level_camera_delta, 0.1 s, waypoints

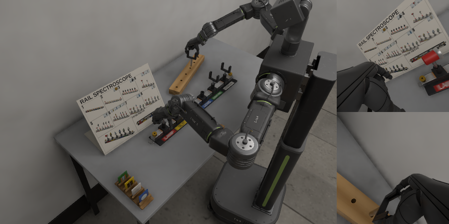R 137 956 1460, 0 100 0, -89 0 45, 38, tips 13 5 105, 12 74 105, 6 37 54, -8 34 49, -18 33 44. L -33 903 833, -1 100 0, 89 0 -46, 51, tips 13 4 105, 13 -83 106, 5 -37 62, -8 -33 56, -18 -33 50. Base. Camera 1113, 0 71 71, 100 1 0

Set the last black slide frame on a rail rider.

R515482416500510500486t500515499i501485499m500501500r500501499l500500500 L500500500500500500501t500500500i500500500m500500500l500500500 B500500500
